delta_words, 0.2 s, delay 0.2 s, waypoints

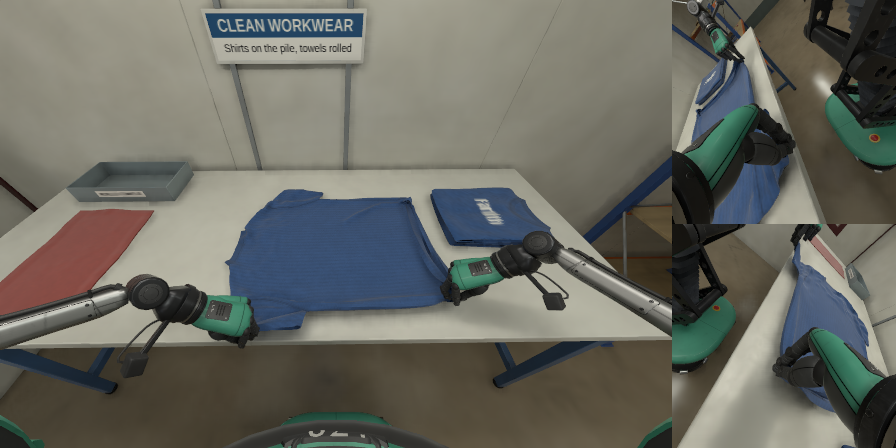R 301 555 287, 1 100 0, -100 1 8, 0, tips 14 44 125, 23 45 124, 6 55 126, -10 43 56, -22 42 51. L -202 544 185, -1 100 1, -100 -1 -4, 0, tips 15 -42 125, 23 -45 124, 7 -50 126, -10 -43 56, -22 -41 51. Base. Head 0 43. Camera 1408, 0 71 71, 100 0 0

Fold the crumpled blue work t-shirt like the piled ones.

R left 1 up 10 away 6 tipaway 0t508542472i493483490m498476485r500500500l500500500 L up 31 away 31 tipaway 0t506457472i492518490m496524485r500500500l500500500 B500500499 E499500
